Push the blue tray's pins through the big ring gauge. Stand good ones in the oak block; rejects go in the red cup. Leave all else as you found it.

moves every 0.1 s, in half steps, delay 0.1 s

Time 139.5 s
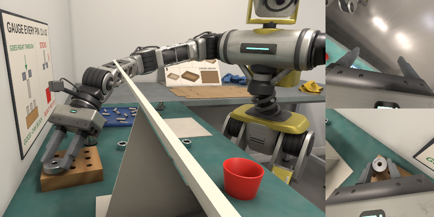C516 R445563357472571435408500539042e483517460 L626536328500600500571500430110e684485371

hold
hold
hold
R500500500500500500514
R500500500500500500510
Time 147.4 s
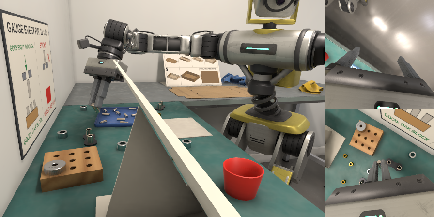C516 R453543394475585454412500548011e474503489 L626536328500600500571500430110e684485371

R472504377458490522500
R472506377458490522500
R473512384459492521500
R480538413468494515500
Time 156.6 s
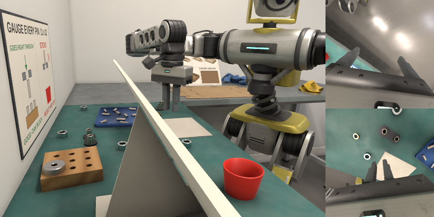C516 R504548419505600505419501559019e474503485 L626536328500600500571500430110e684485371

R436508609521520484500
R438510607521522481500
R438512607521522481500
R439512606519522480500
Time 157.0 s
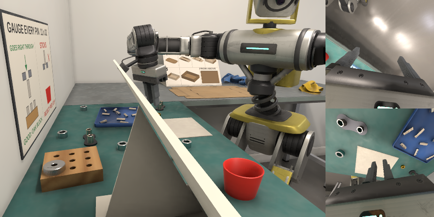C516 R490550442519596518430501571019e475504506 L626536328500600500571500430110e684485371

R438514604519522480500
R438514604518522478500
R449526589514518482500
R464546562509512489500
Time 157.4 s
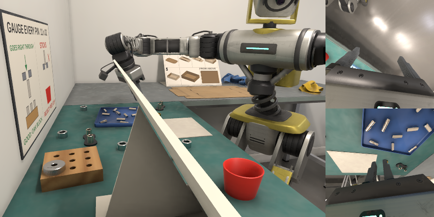C516 R477553464538589525442501582019e478505520 L626536328500600500571500430110e684485371

R481554533506506495500
R492542512
R497524503
R499510499
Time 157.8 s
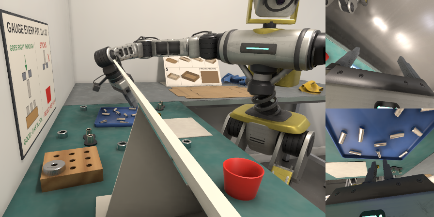C516 R473562471542586527446501584019e479508521 L626536328500600500571500430110e684485371

hold
hold
R501508499500498500500
R500516497500496500500
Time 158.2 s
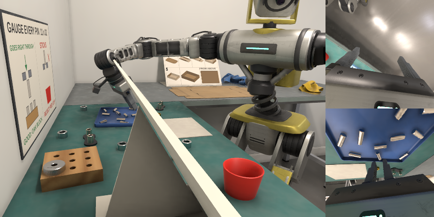C516 R473563470542587527446500584019e479508521 L626536328500600500571500430110e684485371

R497526497501494499500
R497532497
R499528499500498500500
R500518500
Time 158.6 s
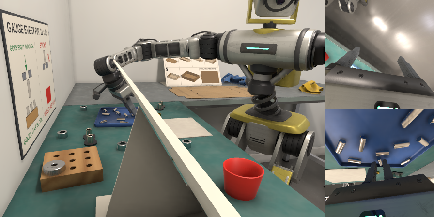C516 R473569470542586529443500582019e478509519 L626536328500600500571500430110e684485371

R500510500
hold
hold
R500500500500500500482
hold
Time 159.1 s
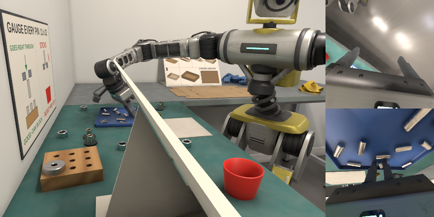C516 R473571470542586529443500582019e478510519 L626536328500600500571500430110e684485371

hold
hold
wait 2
R500488500498498504500
R500472500495498507500
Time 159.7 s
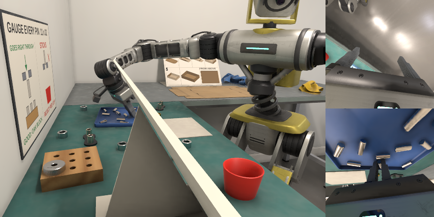C516 R473570470540587529442500582011e479510519 L626536328500600500571500430110e684485371

R500448497491496511500
R498428491489494515500e506470522
R492412467483490523500
R486412437477486529500
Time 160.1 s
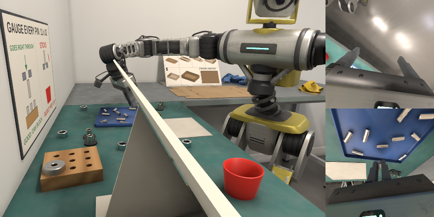C516 R472558468531592524439500580011e480506523 L626536328500600500571500430110e684485371

R479438408476486530500
R472466388476486527500
R468484381475486526500
R469488379473486527500
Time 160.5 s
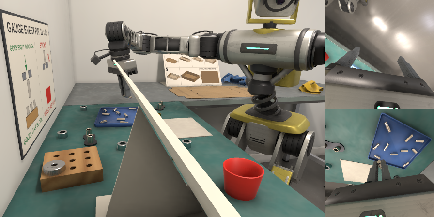C516 R467546444506600506430500572011e476502511 L626536328500600500571500430110e684485371

R469490379473488527500
R469492379470488527500
R469494379469486525500e494498446
R471496381467484527500
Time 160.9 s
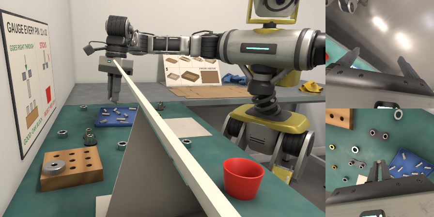C516 R461544422490599488425500566011e474502501 L626536328500600500571500430110e684485371

R469496382466486528500
R469498382465486526500
R469500382462484526500
R469502385460482525500
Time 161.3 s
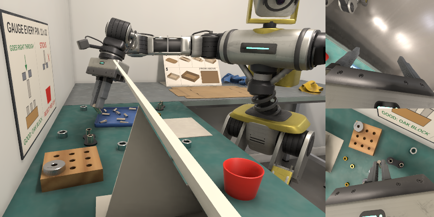C516 R455543396474589463418500557011e474504489 L626536328500600500571500430110e684485371

R471504387458484525500
R471504387458484525500
R471508387456484523500
R470514395459484521500
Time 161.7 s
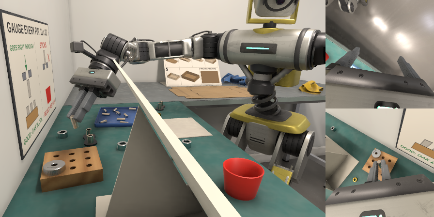C516 R448543368466565432411501545011e476512477 L626536328500600500571500430110e684485371

R477538424468488515500e516538461
R487558455481494509500
R492556483491498505500
R497540497
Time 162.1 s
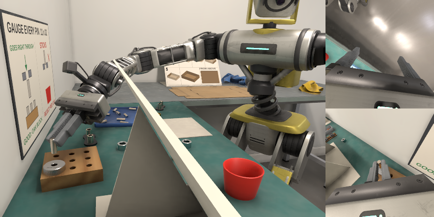C516 R445553357466551421408500539011e479520471 L626536328500600500571500430110e684485371

R499520501
R499508501
hold
hold
hold
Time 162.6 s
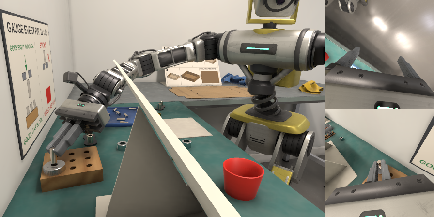C516 R445555357466551421408500539011e480521470 L626536328500600500571500430110e684485371

hold
R500502500
R500504500
R500506500
R500508500
R501510501
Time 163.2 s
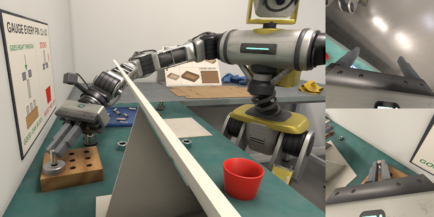C516 R445556357466551421408500540011e480521470 L626536328500600500571500430110e684485371

R501512501
R500514500
R500518500
R501520501
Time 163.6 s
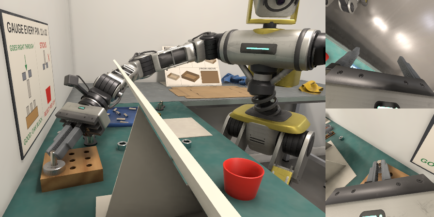C516 R445557357466550420408500539011e480522470 L626536329500600500571500430110e684485371

hold
R499502499501500499500
hold
hold
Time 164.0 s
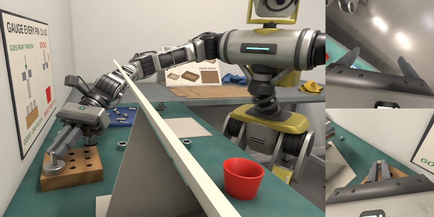C516 R445557357466549420408500539011e480522470 L626536328500600500571500430110e684485371

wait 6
R500502500
R500504500
R500508500
R500512500500500500500
R500514500
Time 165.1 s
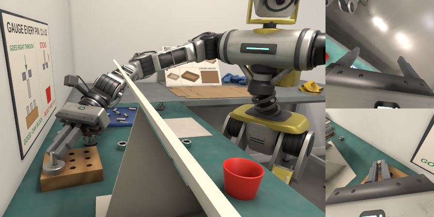C516 R445557357466549420408500539011e480523471 L626536329500600500571500430110e684485371

R500518500
R500522500
hold
hold
